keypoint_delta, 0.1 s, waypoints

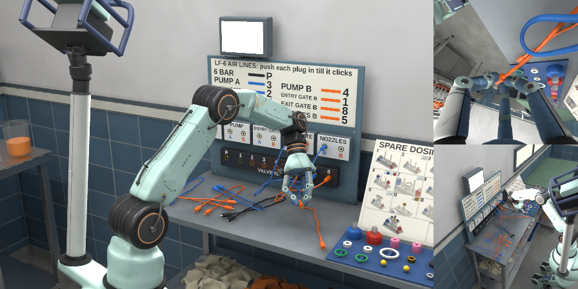R 244 685 1446, 7 81 -59, 100 -3 8, 5, tips 0 -21 145, 3 2 146, -6 1 147. Base. Camera 1677, -1 32 95, 100 3 0

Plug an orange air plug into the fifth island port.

R428475513539499493582499548t500528484i466479463m538481461 B500500500
